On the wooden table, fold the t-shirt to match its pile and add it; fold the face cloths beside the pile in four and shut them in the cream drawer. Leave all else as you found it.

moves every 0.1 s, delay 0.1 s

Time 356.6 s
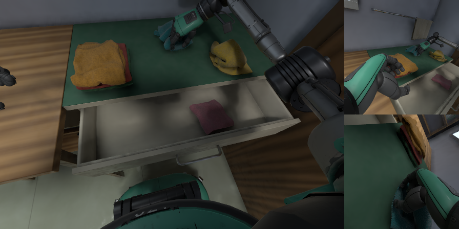C562 R515591377484595526408495461020t515522624i515571626m506543574r490540566l479539560e574552301 L425554285577563512498521402040t515481624i521426626m504426626r487425621l472424609e387541173 E486549

hold
hold
hold
Rt500501500
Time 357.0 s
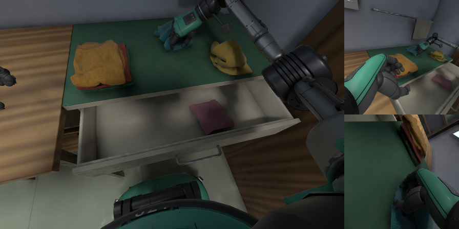C562 R514592378484595526408495461020t515522624i515571626m506543574r490540566l479539560e573552302 L425554285577563512498521402040t515481624i521426626m504426626r487425621l472424609e387541173 E486549

R500501500 L500499500
R500502500
R500503501
Rt499501500
hold
R499503500
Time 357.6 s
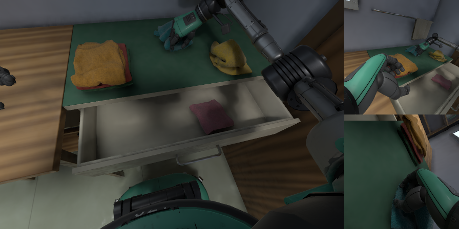C562 R514593378484595526408495461020t515522624i515571626m506543574r490540566l479539560e572552302 L425554285577563512498521402040t515481624i521426626m504426626r487425621l472424609e387541173 E486549

hold
Rt499503500i499498500
Rt500507499i500493499m500500499r500500499l500500499
Rt501514497i502486497m500500497r500500497l500500497
Rt501518496i502483496l501500497
Rm500500497r500500497
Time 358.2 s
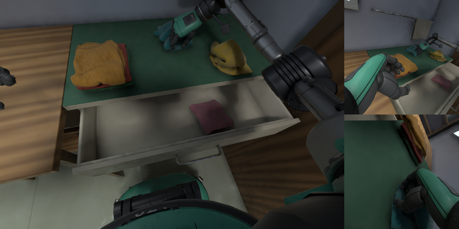C562 R514593378485595526408496461014t515525624i516565625m506543573r490540565l479539559e573552302 L425554285577563512498521402040t515481624i521426626m504426626r487425621l472424609e387541173 E486549

R499502500t502513497i501491497m500500497r500500497l501501497
Rt501506499i500496499m500500497r500500497
R500502500t501502500i500499500m500500497r500500497
Rt501500500i500501501m500500497r500500497l500500498
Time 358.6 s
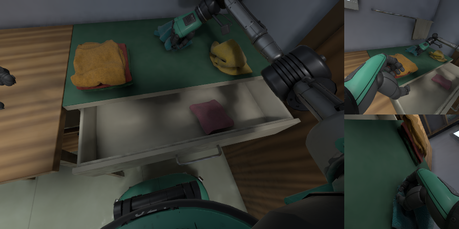C562 R514593378484595526408495461000t515536622i517556623m506543569r490540561l479540555e572552302 L425554285577563512498521402040t515481624i521426626m504426626r487425621l472424609e387541173 E486549

Rt500499501i499502501m500500497l500500498
R499503500t500498501i499503501m500501498r499501499l500501499
Rt500498501m500500501l500500501
Rr500501501
Rt500498501i499503501m500500502r500500502
Rt500497501i499504501m500500507r500499507l500499506
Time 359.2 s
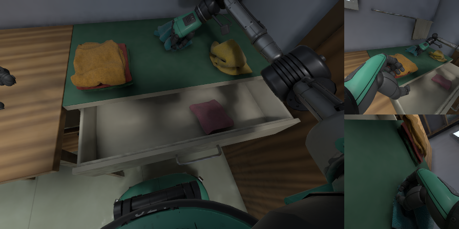C562 R514593378484595526408495461001t515535623i516558624m507544567r490541560l478540554e572552302 L425554285577563512498521402040t515481624i521426626m504426626r487425621l472424609e387541173 E486549

R500504501t501501500i500501500r500499506l500499505
Rt501506499i501495499m500500502r500500502l501500502
R500503500t501510497i501490497m500500497r500500497l501501497
Rt501513496i502486496l501500497
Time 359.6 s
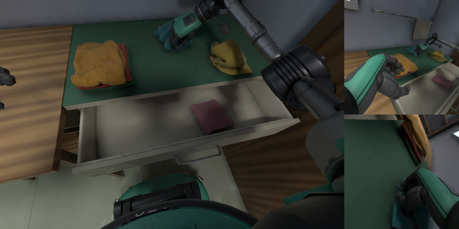C562 R514593378484595526408495461001t515536623i516559624m507544572r490540565l479540558e572552302 L425554286577563512498521402040t515481624i521426626m504426626r487425621l472424609e387541173 E486549

Rt503523490i504478490m500500497r500500497l500500498
Rt504528487i505475487m500500497r500500497l500500498
Rt504529486i505473485m500500497l500501498
R501504500t504529486i505472485m500500497r500500497l500501498
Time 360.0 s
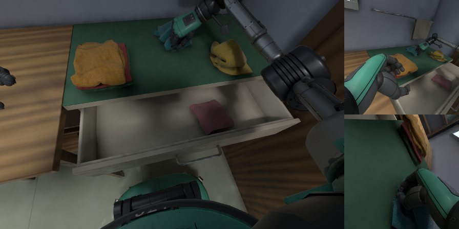C562 R514593378484595526408495461000t515539622i517556624m507544568r490540561l479540555e572552302 L425554285577563512498521402040t515481624i521426626m504426626r487425621l472424609e387541173 E486549

Rt504529485m500500497r500501497l500501498
Rt504530485i505471484m500500497l500501498
Ri506470484l500501498
Rm500501498r500501499
Rt505530484i506470483
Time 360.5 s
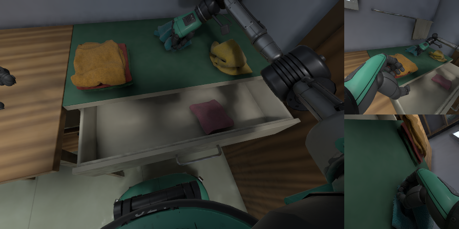C562 R514593378484595526408495461000t515540623i517556624m507544564r490541557l478542552e572552302 L425554285577563512498521402040t515481624i521426626m504426626r487425621l472424609e387541173 E486549

Rt504531484i506469483r499501499
Rt505531484r499501499
hold
R500500500500500500500r500501499
R501493499499500499500t504532484
R502486497
R502475495498500499500i506469482r500501500
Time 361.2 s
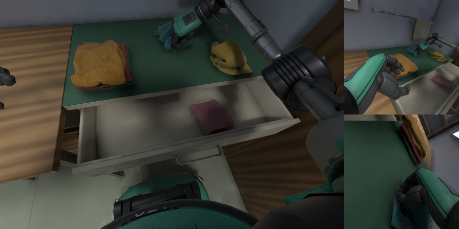C562 R514592378484595526408495461000t515540623i517555624m507545563r490542556l478542551e572552302 L425554285577563512498521402040t515481624i521426626m504426626r487425621l472424609e387541173 E486549

R502465493498500500500
R500461492497499500500t505532483
R499461491495498500500
R498461491495497500500
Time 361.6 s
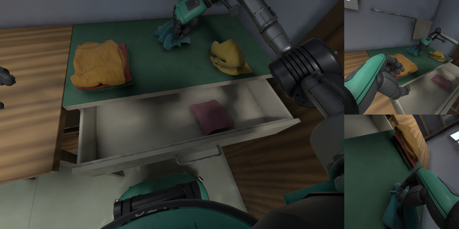C562 R515579375485596522408494461000t515540623i517555625m507545563r490543556l478542551e574548303 L425554285577563512498521402040t515481624i521426626m504426626r487425621l472424609e387541173 E486549

R498462490495497500500
R497463488494497500500
R497464488494497499500
R497466487495496499500e496482504
